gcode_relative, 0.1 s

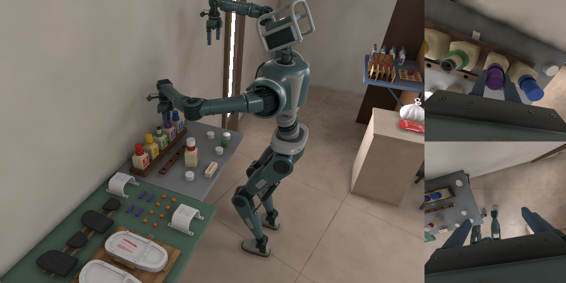R 505 -237 463, 0 0 -100, 0 -100 0, 110. L 569 226 144, 1 0 -100, 14 -99 0, 33. Base. Camera -225 1368 985, 34 -74 -58, -91 -42 1

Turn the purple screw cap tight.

T2 G91 G1 X0.0 Y0.2 Z-0.5 A0.0 B0.0 C-1.0 S0.0
